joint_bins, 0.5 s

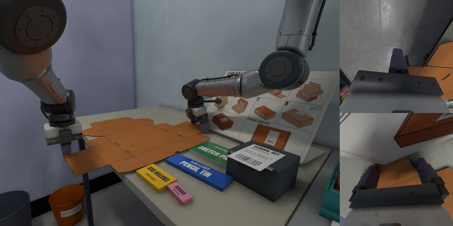R joints -2 -6 2 85 -25 -83 118, 370 -256 24, -1 -31 -95, -89 43 -13, 94. L joints 33 21 -57 49 43 -58 19, 522 251 -2, 7 0 -100, -11 -99 0, 0. Torso joints 559. Base. Camera -85 368 260, 70 -67 -23, -69 -72 1

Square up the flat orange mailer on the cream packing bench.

136 128 129 119 128 129 128 255 132 123 129 118 129 130 124 0 128 128 128 128
